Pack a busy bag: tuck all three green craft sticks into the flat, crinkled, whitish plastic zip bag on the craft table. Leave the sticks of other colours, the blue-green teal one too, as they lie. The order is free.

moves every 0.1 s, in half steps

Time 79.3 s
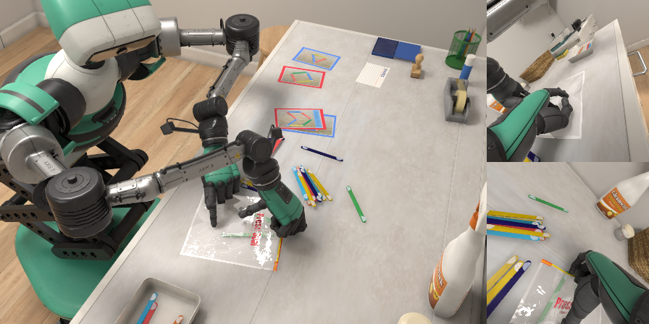C543 R521708423477597502590522462070t499472613i517570607m507544574r490540566l478539560e434658392 L490710439505597476478524594000t532422594i529390621m506460564r490462558l478462555e502665556

R500502500500498502500
R505502495500490502500
R510502490500482500500
R509500485500486500500
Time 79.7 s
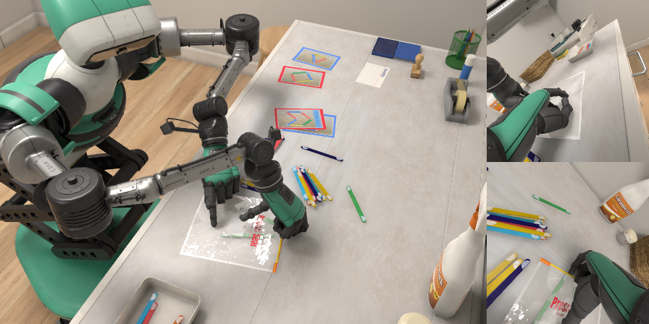C543 R523708422476597500592523469069t499472613i517568607m507544574r490540566l478539560e434658392 L490710439505597476478524594000t532422594i528390621m506460564r490462558l478462555e502665556

R505500485
R503500484
R500502486
hold
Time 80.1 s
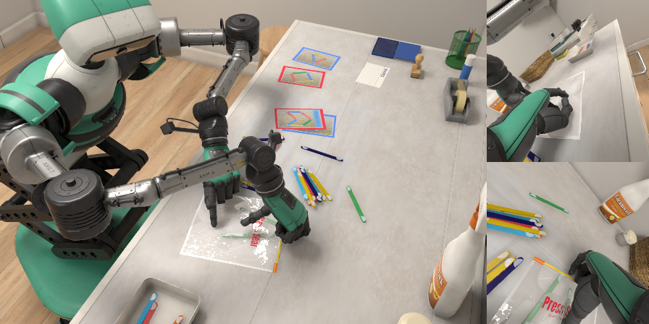C543 R523708419476597500593523470069t499472613i518568607m507544574r490540566l478539560e433659392 L490710439505597476478524594000t532422594i528390621m506460564r490462558l478462555e502665556

R498502498
Li500503501
hold
R500498500t516518511i500498501
R506486501t516524512i500496501
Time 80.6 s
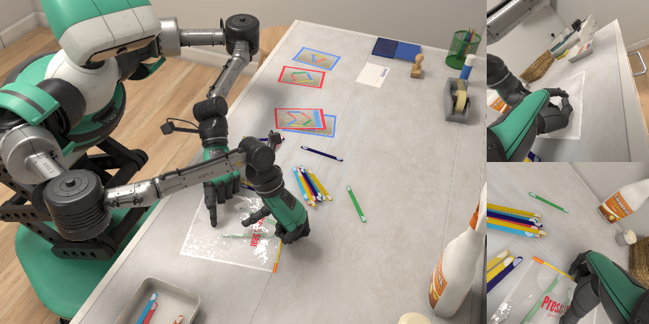C543 R523708419476597500593523470061t507480619i517568608m507544574r490540566l478539560e433659392 L490710439505597476478524594000t532422594i529390621m506460564r490462558l478462555e502665556

R514472502t513524509i500496500 Li500502501
R527460507501496496500
R536458512501490494500t501510500
R547458522502486490500t500509496 L498500500
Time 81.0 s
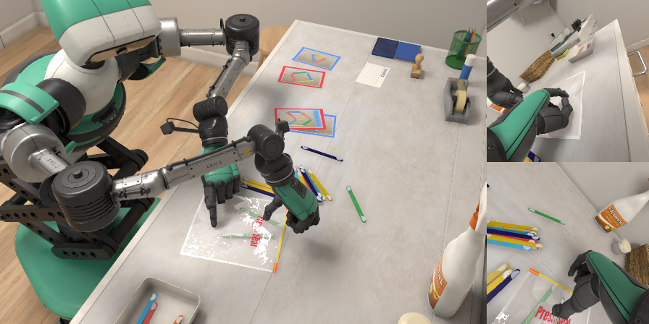C543 R529700421479598499594520474038t515501624i518565608m507544574r490540566l478539560e436657395 L490710439505597476478524594000t532422594i529390621m506460564r490462558l478462555e502665556

R558460530502482488500t500509492
R567464538502480486500t500511485e539488543 L500502500
R573470545502480486500t501513485e543490554 L500502500
R574478551502480486500t501511490e544498560
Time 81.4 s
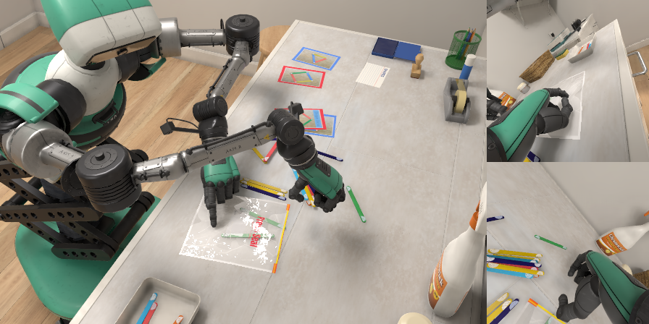C543 R544693429487599499599512488023t516517609i518565608m507544574r490540566l478539560e444655404 L490710439505597476478524594000t532422594i529390622m506460564r490462558l478462555e502666556

R576486556503478484500t501509496e544506564
R573498557503478484500t501510499e541510568
R571506559501478484500t500503499i500497499
R565518556501478484500t501508497i502490496m500500498r500500498l501500498
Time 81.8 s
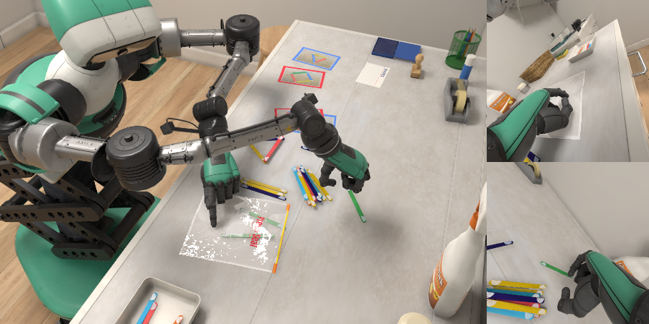C543 R559693441498600499600502505013t517526606i518563607m507544574r490540566l478539559e454656419 L490710439505597476478524594000t532422594i529390622m506460564r490462558l478462555e502666556

R556528550503478482500t501502500i500500501m499500501r500500501l501500500
R542538540503480484500t501503501r500500501
R528546527502482486500t500501501i499506502l500500501
R515546517
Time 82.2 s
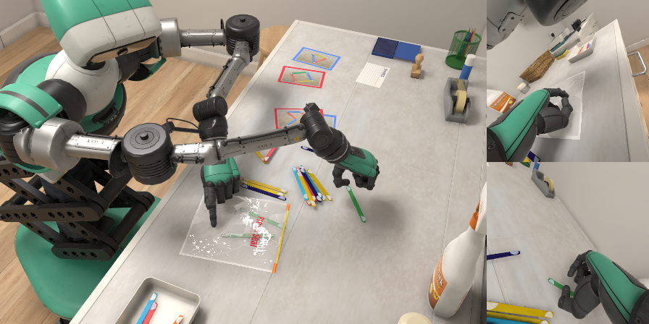C543 R567701449507600501598493518009t517530606i518564608m506544575r490540566l479539560e458662429 L490710439505597476478524594000t532422594i529390621m506460564r490462558l478462555e502666556

R509540506
R504524503
hold
hold
